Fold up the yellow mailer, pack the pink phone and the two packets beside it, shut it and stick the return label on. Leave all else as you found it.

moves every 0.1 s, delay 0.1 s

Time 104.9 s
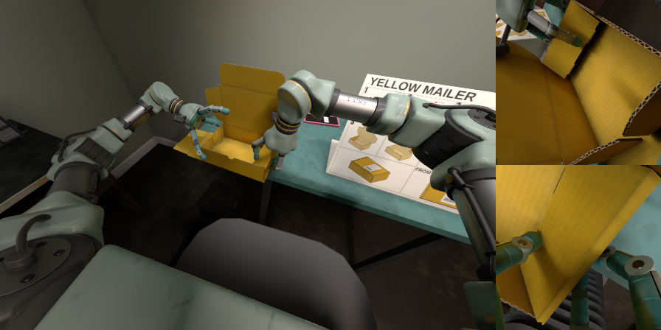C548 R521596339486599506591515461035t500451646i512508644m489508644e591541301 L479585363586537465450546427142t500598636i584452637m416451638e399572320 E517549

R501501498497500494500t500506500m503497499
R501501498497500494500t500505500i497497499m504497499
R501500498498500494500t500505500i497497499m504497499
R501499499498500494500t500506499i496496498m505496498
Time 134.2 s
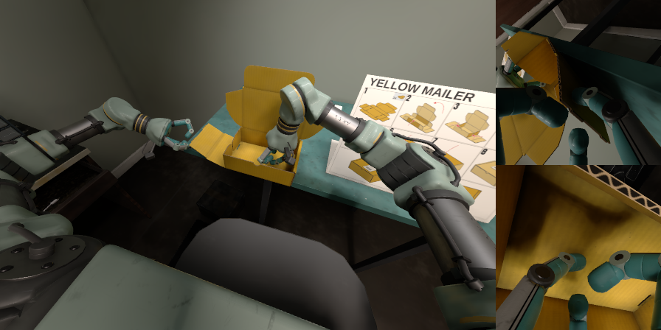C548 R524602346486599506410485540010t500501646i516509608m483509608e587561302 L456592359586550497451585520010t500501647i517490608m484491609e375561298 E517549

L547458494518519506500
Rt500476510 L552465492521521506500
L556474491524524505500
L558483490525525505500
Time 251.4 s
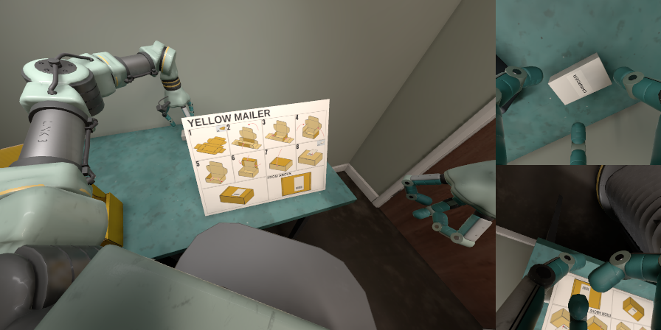C548 R593578286487599506403489477009t500500647i516510609m484510608e645539232 L435598400500600503402500481081t500548646i542476646m458476647e412533331 E517549

hold
hold
hold
L499515504
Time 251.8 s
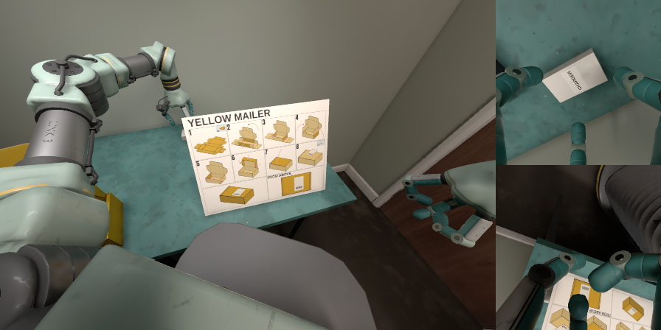C548 R593578286487599506403489477009t500500647i516510609m484510608e645539232 L434599402499600503402500481081t500548646i542476646m458476647e414533332 E517549

L498530507500501500500
L498539507
L498538504
L499534501
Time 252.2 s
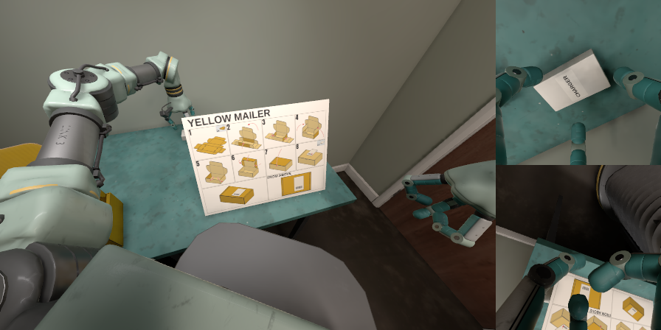C548 R593578286487599506403489477009t500500647i516510609m484510608e645539232 L434607404499600503402500482081t500548646i542476646m458476647e416538333 E517549

L499531499
L500522498
L500512498
hold
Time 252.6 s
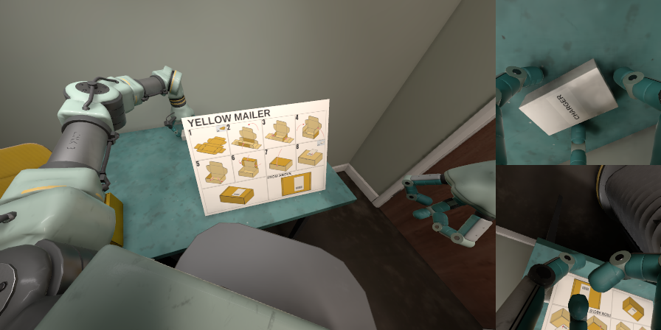C548 R593578286487599506403489477009t500500647i516510609m484510608e645539232 L434617404499600503402500482081t500548646i542476646m458476647e417544334 E517549

hold
hold
Lt500495500i496502500m504503500
hold
Lt500495500i496502500m504502500
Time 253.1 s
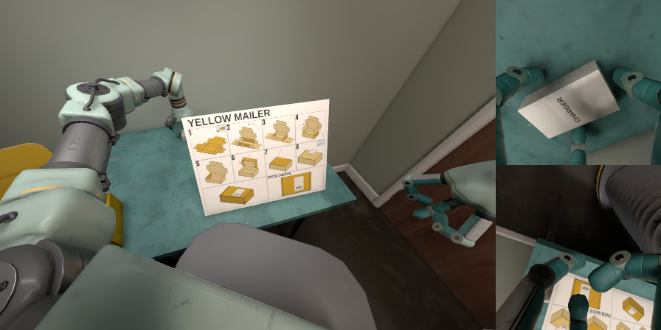C548 R593578286487599506403489477009t500500647i516510609m484510608e645539232 L434617404500600503402500482078t500546646i541476646m459477647e417545334 E517549

Lt500495500i496502500m505502500
Lt500495500i496502500m505502500
Lt500495500i496502500m504503500
Lt500495500i496502500m504503500
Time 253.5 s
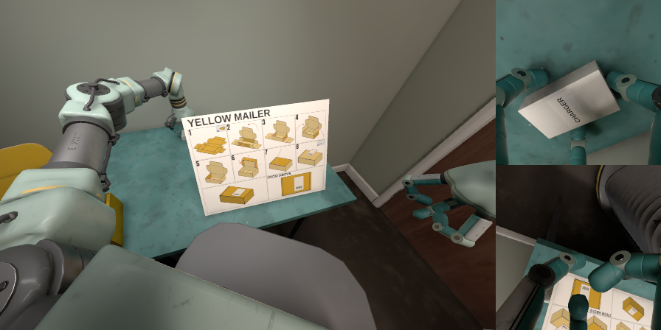C548 R593578286487599506403489477009t500500647i516510609m484510608e645539232 L434617404500600503402500482067t500540647i538478646m464479647e417545334 E517549

Lt500495500i496502500m504503500
Lt500495500i496502500m505502500
Lt500495500i496502500m505502500
Lt500499500i496502500m501500500
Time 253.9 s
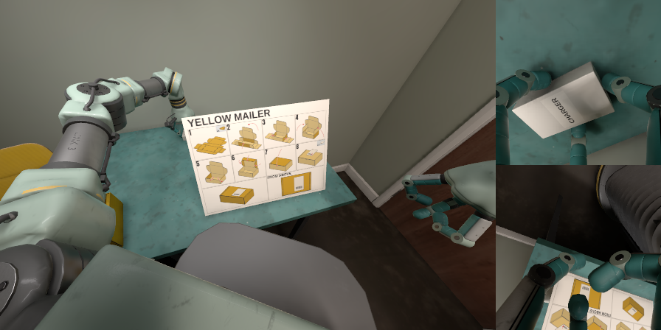C548 R593578286487599506403489477009t500500647i516510609m484510608e645539232 L434617404500600503402500482059t500535647i534480646m468482647e417545334 E517549

Lt500498499m503502499
Lt500494498i493504498m508505497
Lt500491497i489506497m512507496
Lt500491498i488507497
Li489506497
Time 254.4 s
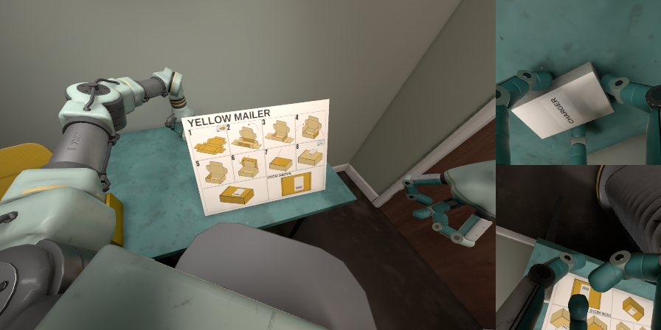C548 R593578286487599506403489477009t500500647i516510609m484510608e645539232 L434617404500600503402500482055t500533646i533481646m469482646e417545334 E517549

hold
Lm511507497
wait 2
L500496499
L500493499
L500490499
L500488498
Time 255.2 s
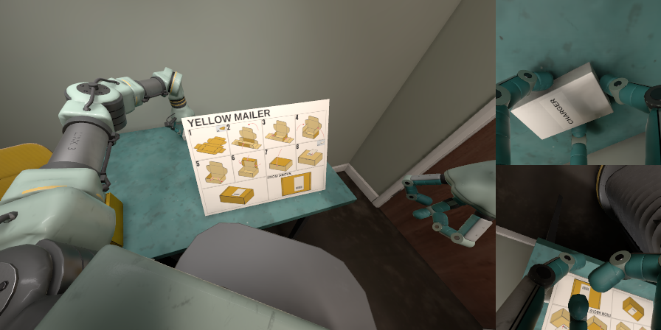C548 R593578286487599506403489477009t500500647i516510609m484510608e645539232 L434617404499600503402500482054t500533646i533482646m469483646e417544334 E517549

L500484498i489505497m512505497
L500479497
L500474495
L501472494
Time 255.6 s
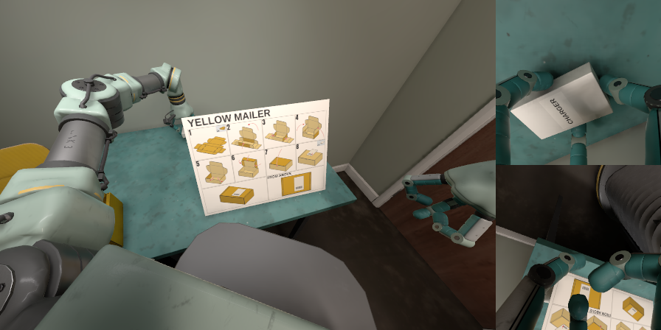C548 R593578286487599506403489477009t500500647i516510609m484510608e645539232 L434613404499600504402500482054t500532646i533481646m469483646e417542334 E517549

L500478495
L500487496
hold
hold
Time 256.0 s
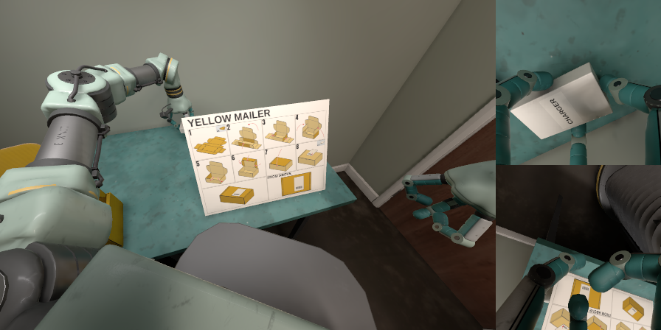C548 R593578286487599506403489477009t500500647i516510609m484510608e645539232 L434606403499600504402500482054t500532646i533481646m469483646e415538333 E517549

hold
L504487490
L508477481i488504497
L512468472
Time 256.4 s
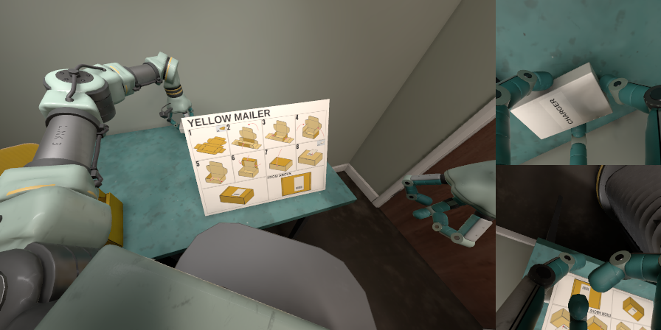C548 R593578286487599506403489477009t500500647i516510609m484510608e645539231 L434605402499600503402500482054t500532646i533481646m469483646e415538333 E517549

L513466468500499500500
L513467467
L514470465499497500500
L517474460498495499500
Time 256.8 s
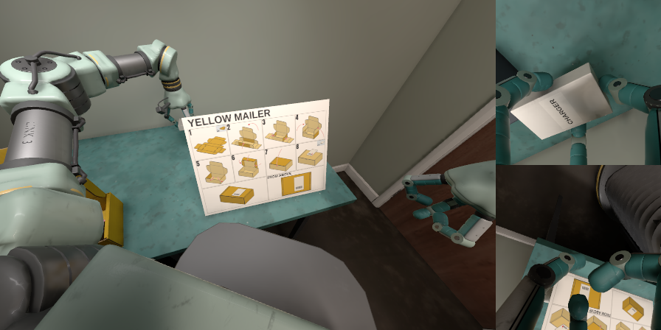C548 R593578286487599506403489477009t500500647i516510609m484510608e645539232 L439595393499600504402500482054t500532646i532481646m469483646e408531328 E517549

L520479454498492499500
L522484448497489499500
L521489448497488499500e485492487
L516493460497490499500m513505496
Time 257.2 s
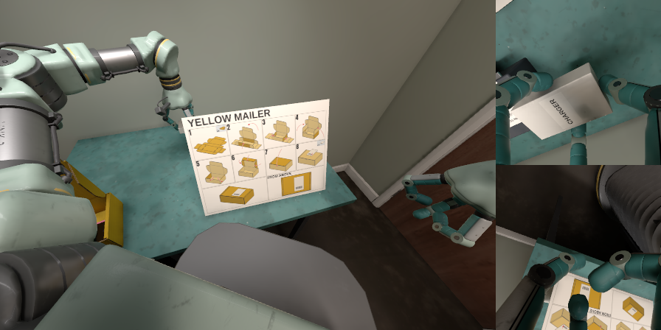C548 R593578286487599506403489477009t500500647i516510609m484510608e645539232 L445589379500600502404500473054t500532646i532481646m469483646e401527323 E517549

hold
hold
hold
hold
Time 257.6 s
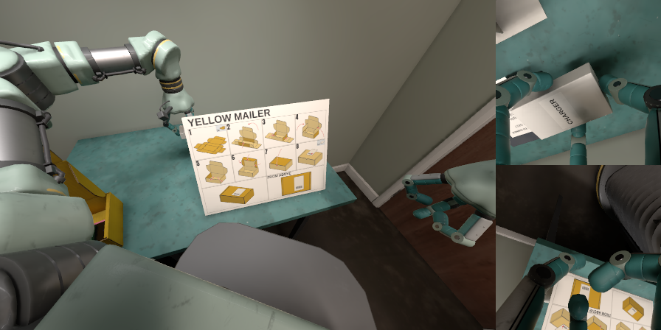C548 R593578286487599506403489477009t500500647i516510609m484510608e645539232 L448587371500600500406500466054t500532646i532481646m469482646e398525321 E517549

hold
B497499502
B489496507
B477492515
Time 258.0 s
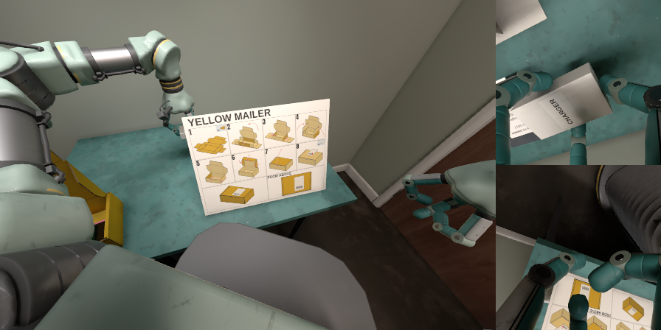C549 R593578286487599506403489477009t500500647i516510609m484510608e645539231 L448588371500600499406500466054t500532646i532481646m469482646e398525320 E517549

B465487523
B454482530
B446479536
B439476541
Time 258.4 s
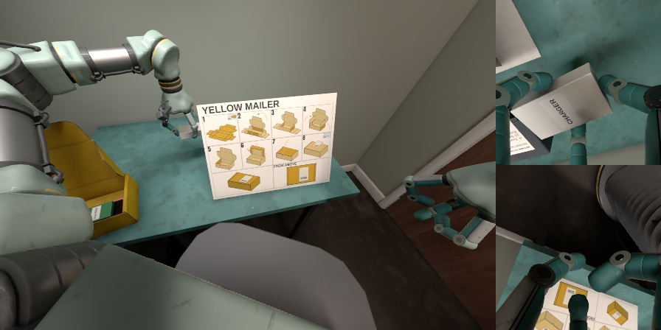C549 R593577285488599506403489477009t500500647i516510609m484510608e645539231 L448588370500600499406500466054t500532646i532481646m469482646e399525323 E517549

B436475543
B435474544
Lt500494498m514504496 B437475543
B441476540
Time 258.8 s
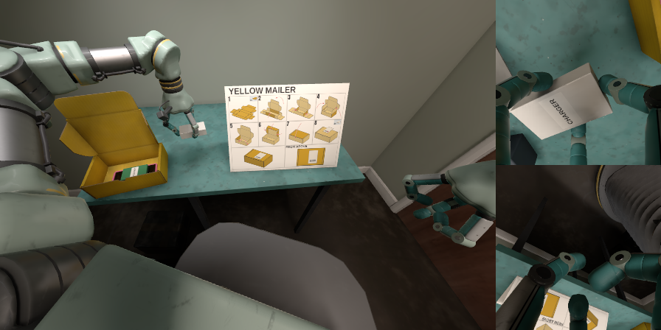C548 R593577286487599506403489477009t500500647i516510609m484510608e645539233 L448587371500600500406500466054t500532646i532481646m469482646e400525326 E517549

B447479535
L501499500 B456483529
B466488522
B479492514
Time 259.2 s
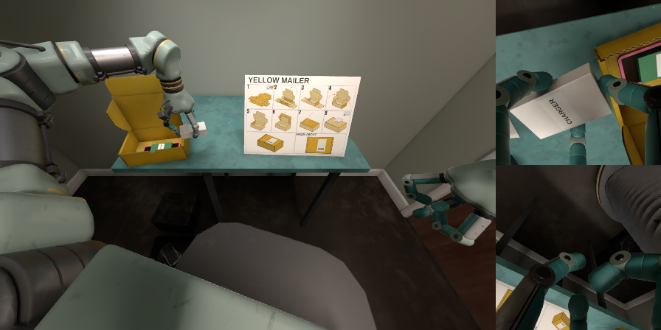C548 R593578287487599507403489477009t500500647i516510609m484510608e645539234 L448587372500600500406500466054t500532646i533481646m470482646e399525325 E517549

hold
hold
Li487504497m512505497
hold
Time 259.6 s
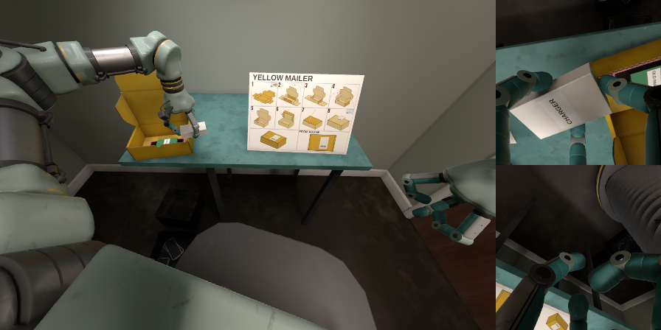C548 R593578287487599506403489477009t500500647i516510609m484510608e644539233 L448588372500600500406500466054t500532646i533481646m470482646e399525321 E517549

L498496495501500500500
L499496495
hold
hold
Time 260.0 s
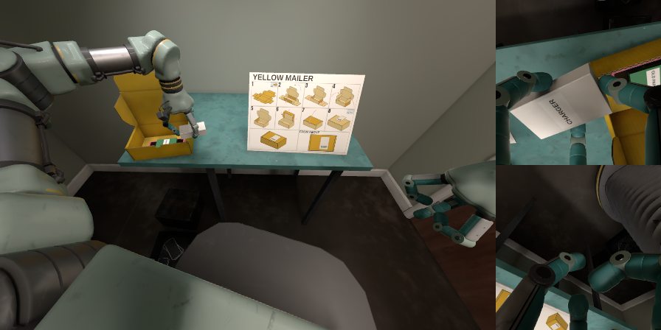C548 R593577286487599506403489477009t500500647i516510609m484510608e645539232 L448587371500600500406500466054t500532646i532480646m469482647e398525321 E517549

hold
hold
Lm514505496
hold
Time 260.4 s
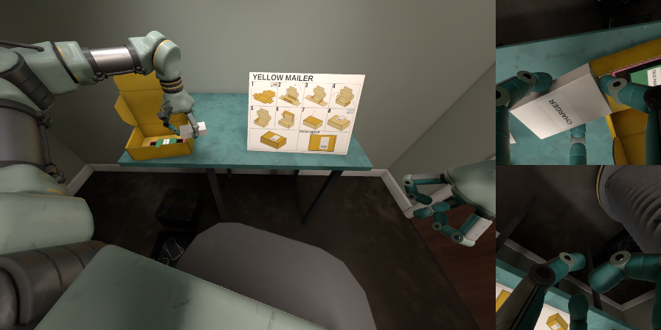C548 R593578286487599506403489477009t500500647i516510609m484510608e645539232 L448588371500600500406500466054t500532646i532480646m469482647e398525320 E517549

hold
L497499499
L480501499500504500500
L460504499500507500500
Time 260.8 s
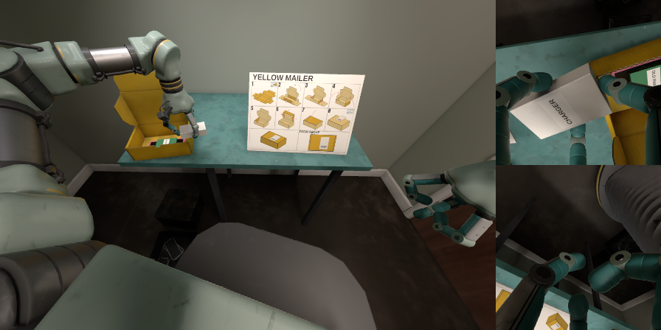C548 R593578286487599506403489477009t500500647i516510609m484510608e645539232 L448588371500600500406500466054t500532646i532480646m469482646e398525320 E517549

L443505500500510500500
L436506501500511500500
L436507506500511500500
L439508512500509500500
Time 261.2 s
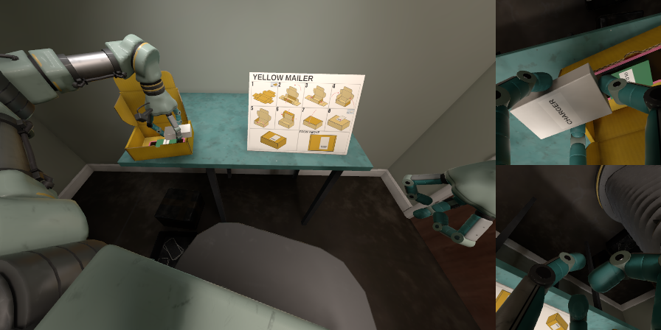C548 R593577286487599506403489477009t500500647i516510609m484510608e645539232 L431590371500600500403500476054t500532646i532480646m469482646e391527315 E517549

L446508522500507500500
L454508530
L464512533
L473519530501501501500
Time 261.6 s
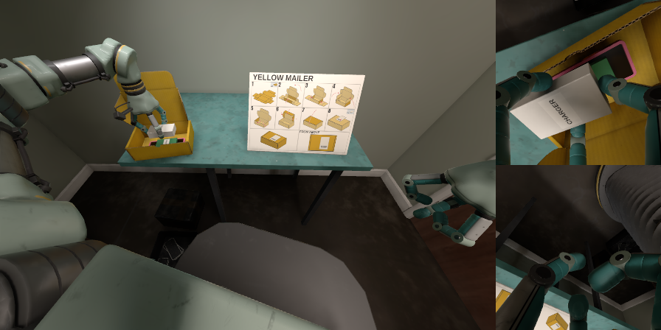C548 R593577287487599506403489477009t500500647i516510609m484510608e645539232 L414593379501600500401501484054t500532646i532480646m469482646e387530312 E517549

L483528520
L491533511t500496499i487504497m513504496
L497533503
L499530500
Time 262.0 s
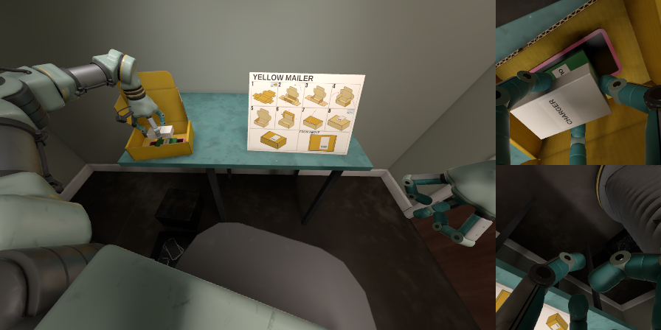C548 R593578286487599506403489477009t500500647i516510609m484510608e645539232 L408602386500600500401500484054t500532646i532480646m469482646e391534317 E517549

L500525498
L500520498
L501513498
hold
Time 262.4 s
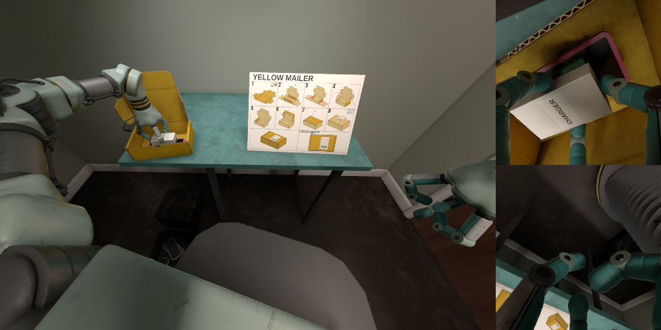C548 R593577286487599506403489477009t500500647i516510609m484510608e645539232 L408610386500600500401500484054t500532646i532480646m469482646e391538318 E517549

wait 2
L500498499
hold
Lt500498500i493502499m507502499
Lt500501500i499500500m500501500
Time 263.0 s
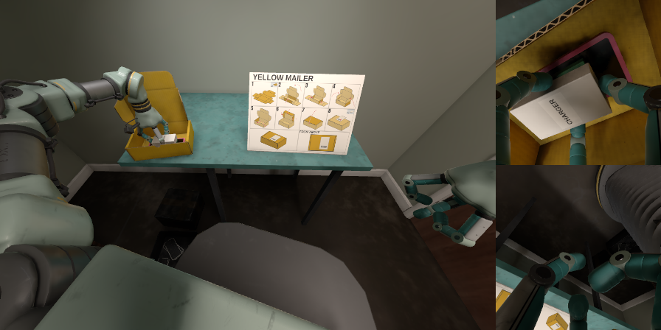C548 R593578286487599506403489477009t500500647i516510609m484510608e645539232 L408611386500600500401500484054t500532646i533480646m469482646e391539318 E517549

Lt500501500i501499500m499499500
Lt500503500i502499500m498498500
Lt500504500i503498500m497498500
Lt500508500i505497500m495497500
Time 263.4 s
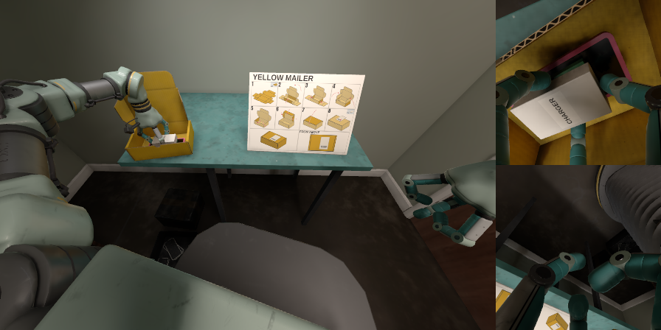C548 R593578286487599506403489477009t500500647i516510609m484510608e645539232 L408611386500600500401500484059t500534646i535479646m467481647e391539318 E517549

Lt500507500m496498500
Lt500505500i502499500
Li499501500
hold
Lt500501500
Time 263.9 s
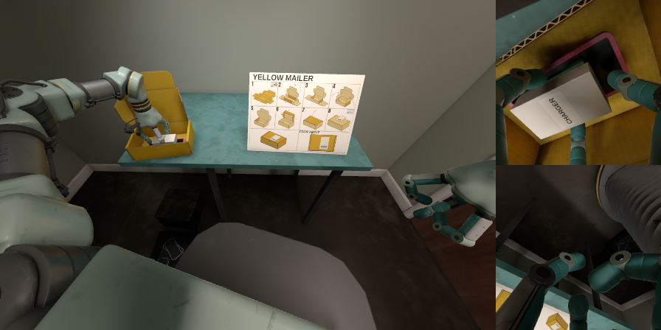C548 R593578286487599506403489477009t500500647i516510609m484510608e645539232 L408611386500600500401500484070t500542646i538478646m463478647e391539318 E517549

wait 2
R500497499 L500496499e504496504
R500490499e500491502 L500490499e504488503
R500481499e500482502 L500480499e504479503
R500473499e500475502 L500473498e503474503
R500472498e500473501 L500472498e503473503
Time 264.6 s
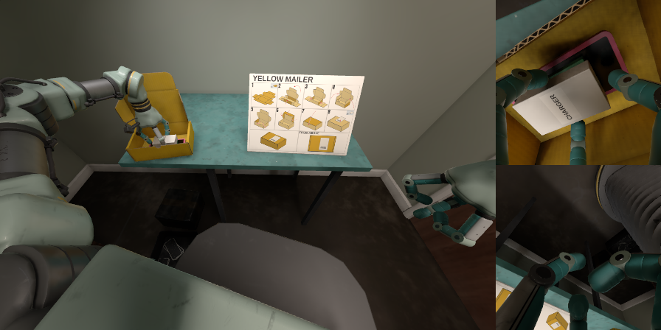C548 R593577286487599506403489477009t500500647i516510609m484510608e645539232 L408611386500600500401500484070t500543646i537478647m463478647e391538318 E517549

R500478498e500478502 L501477498e503478503
hold
hold
R500498499 L500498499
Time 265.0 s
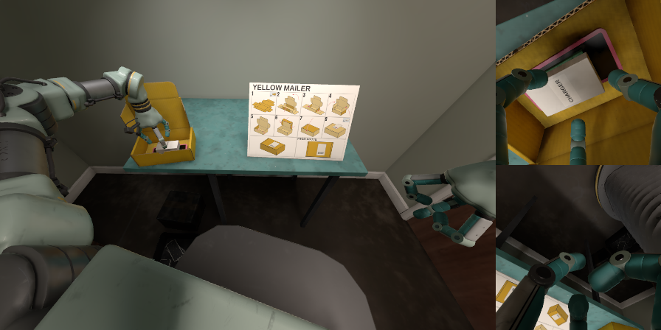C548 R593578286487599506403489477009t500500647i516510609m484510608e645539232 L408612386500600500401500484070t500543646i537478647m463478647e392538318 E517549

hold
hold
hold
hold
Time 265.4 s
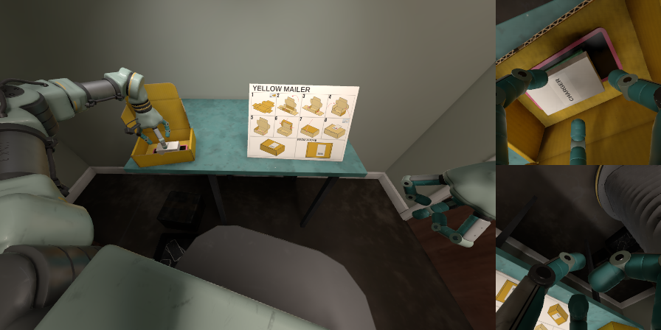C548 R593578286487599506403489477009t500500647i516510609m484510608e645540232 L408612386500600500401500484070t500543646i537478647m463478647e391539318 E517549

Rt500493503i502500506m498501507
Rt500470508i512506525m488507526
Rt500448508i534519538m466519538
Rt500433498i549528530m452528530
Rt500451494i543525513m458524513
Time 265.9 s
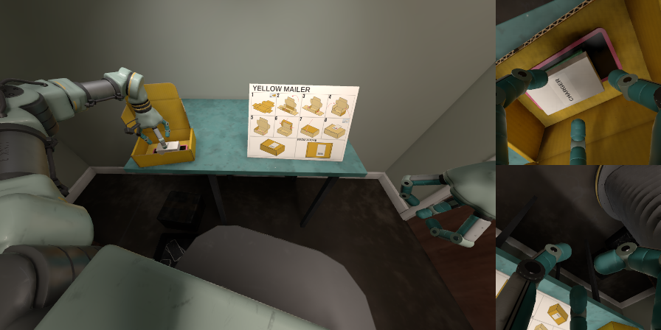C548 R593578286487599506403489477045t500473655i528516633m472516634e645540232 L408612386500600500401500484070t500543646i537478647m463478647e391539318 E517549

Rt500468492
Rt500486495m490506498
hold
R500499499t500500499i499499500m501499500 L500498498
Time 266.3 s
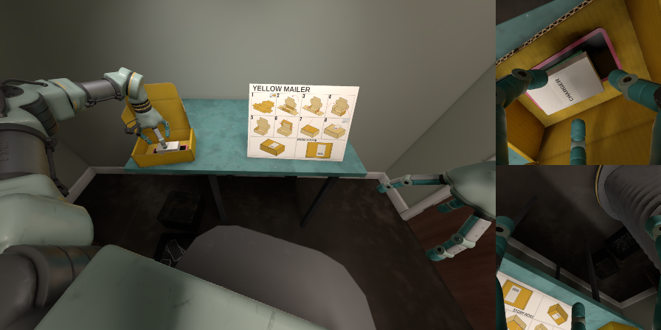C548 R593578286487599506403489477142t500420648i570540647m431540647e645540232 L408612386500600500401500484070t500543646i537478647m463478647e391539318 E517549

R486502506502497500500t500510500i491495500m509495500 L505485492
R466505515504492499500t500513500i489494500m511494500 L511466483
R447508523506488499500t500511500i490495500m510495500 L520451473500502500500
R437510527508486499500t500507500i491495500m509495500 L527445467500505499500
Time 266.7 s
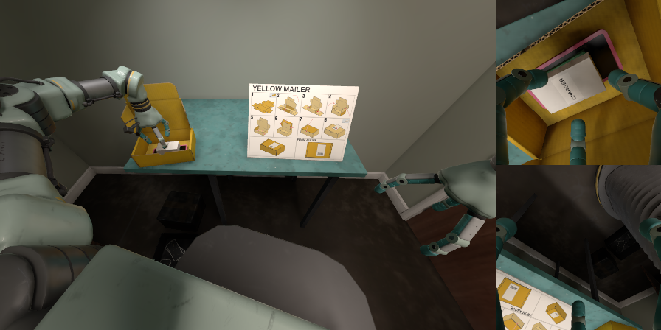C548 R589579288487599507404490475128t500427647i562536647m438536647e644540235 L409609384500600500401500484070t500543646i537478647m463478647e390537317 E517549

R434510529508486499500t500505500i490494500m510494500 L536448468499514497500
R433511529508485499500t500505500i490494500m510494500 L545451475499525495500
R434510529508485498500t500506500i490494500m509494500 L553455484500537493500
R434511529508485498500t500507500i490494500m510494500 L559458493501546492500
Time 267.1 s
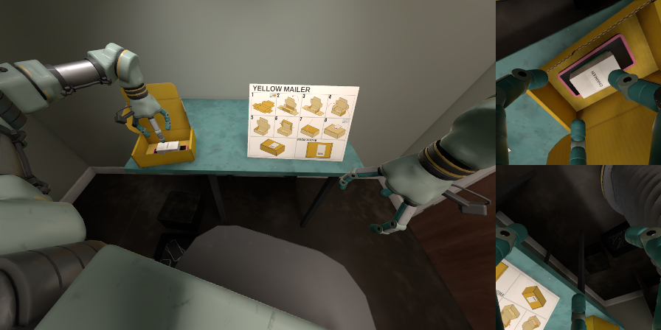C548 R570582298488598513409494460105t500436647i551529647m449530647e637541257 L420593375502600500400502496070t500543646i537478647m463478647e386530311 E517549

R434511529509486498500t500508500i490494500m510494500 L562460498502551491500
R434511528509486498500t500508500i490494500m510494500 L563461500504553490500
R434510528509486498500t500509500i490494500m510494500 L563461500506554489500
R434510527508485497500t500509500i491495500m509495500e444498549 L562461499507554489500e531480517
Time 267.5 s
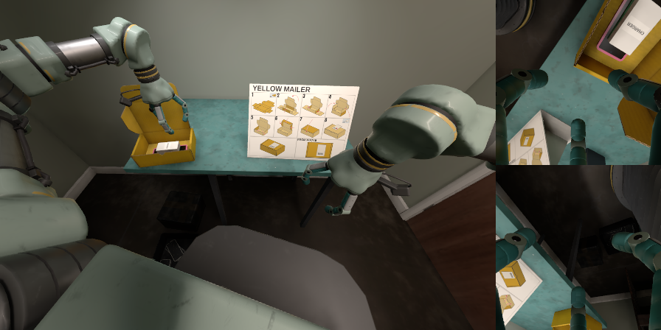C548 R549586307488597520416501445081t500445647i539523647m460523647e622542278 L438580373511599499412511546070t500543646i537478647m463478647e392524315 E517549

R434510528508485497500t500509500i495497500m505497500 L562461500509553488500e532482517
R435511528508485496500t500512500i496498500m504498500 L562461500510553488500e534483517
R435511528509486496500t500505499i498499499m502499499 L563462501511552488500e536485517
R436511528509486496500t500508498i489493497m512493497 L563462501513552488500
